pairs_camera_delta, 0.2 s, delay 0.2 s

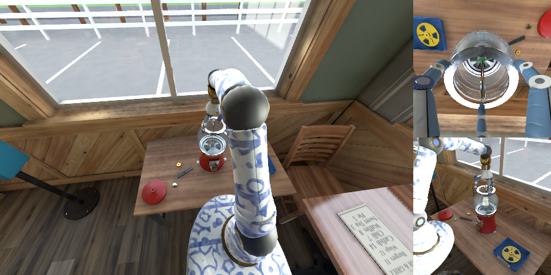R 39 -71 746, -1 66 75, -94 -25 21, 129, tips 0 -74 148, 62 34 148, -63 35 148. Base. Head -7 49. Camera 883, 0 -66 -75

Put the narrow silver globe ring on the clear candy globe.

position x=-1 y=+5 z=+5 rotation rx=+0.0 ry=-0.3 rz=-0.4 grip=-15 thumb thumb_x=-1 thumb_y=+10 thumb_z=+2 index index_x=-14 index_y=-8 index_z=+3 middle middle_x=+14 middle_y=-8 middle_z=+3 | base forward=+0 left=+0 turn_left=+0.0
